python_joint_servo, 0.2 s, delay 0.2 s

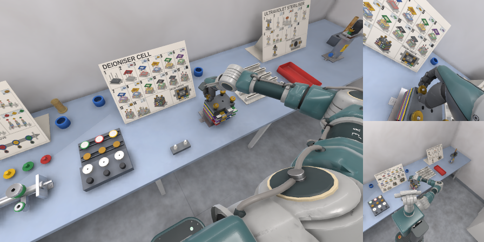R joints 36 72 -54 96 48 -45 42, 545 -396 132, 1 -1 -100, 99 -14 1, 16, tips 14 30 124, 24 60 125, 6 62 125, -10 42 56, -22 42 51. Torso joints 802. Base. Head -27 55. Camera 117 -38 713, 51 -26 -82, -45 -89 0
arm.servo_j([0.628, 1.257, -0.937, 1.675, 0.840, -0.784, 0.734])
arm.gripper.move(0.016)
arm.move_thumb(0.014, 0.030, 0.124)
arm.move_index(0.024, 0.060, 0.125)
arm.move_middle(0.006, 0.062, 0.125)
arm.move_ring(-0.010, 0.042, 0.056)
arm.move_little(-0.022, 0.042, 0.051)
torso.move(0.802)
base.move(0.000, 0.000, 0.000)
head.move(-0.468, 0.961)

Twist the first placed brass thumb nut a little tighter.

arm.servo_j([0.610, 1.213, -0.902, 1.712, 0.664, -0.961, 1.041])
arm.gripper.move(0.000)
arm.move_thumb(0.018, 0.058, 0.113)
arm.move_index(0.021, 0.047, 0.120)
arm.move_middle(0.005, 0.049, 0.119)
arm.move_ring(-0.011, 0.043, 0.055)
